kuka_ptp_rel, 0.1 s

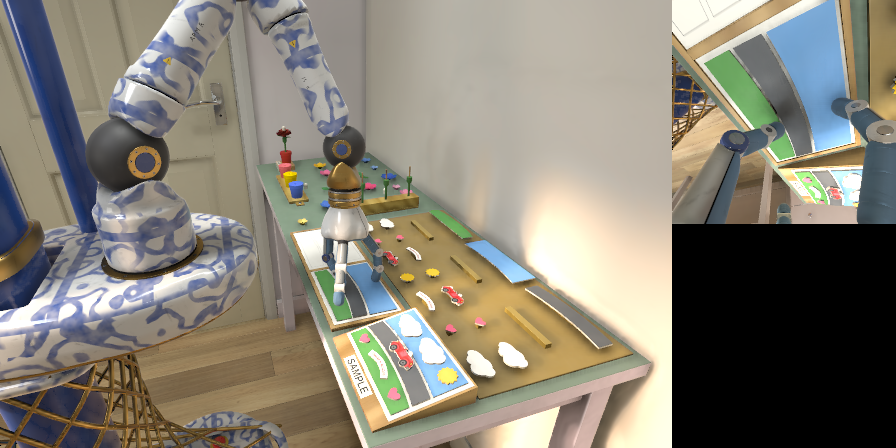R joints -32 36 -36 131 27 25 29, 383 -41 31, -6 -16 -98, 60 -79 9, 106, tips 0 -8 147, 55 32 147, -97 56 127. Torso joints 527. Base. Camera 191 -660 470, 25 86 -44, 96 -29 -3

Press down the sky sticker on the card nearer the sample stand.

PTP_REL {A1 0.24, A2 0.60, A3 0.45, A4 -0.01, A5 0.25, A6 -0.44, A7 -0.14}
GRIP(106.4)
